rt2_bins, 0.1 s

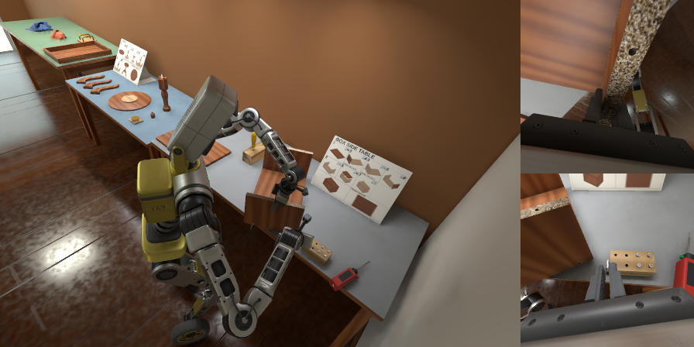R 460 -209 880, 57 44 -69, 70 -70 13, 9. L 391 -44 897, -24 14 -96, -51 -86 0, 18. Base. Camera 17 -752 1780, 28 69 -66, 95 -30 9

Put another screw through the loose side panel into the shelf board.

0 121 132 117 143 116 136 237 128 128 128 128 128 128 255 128 128 128
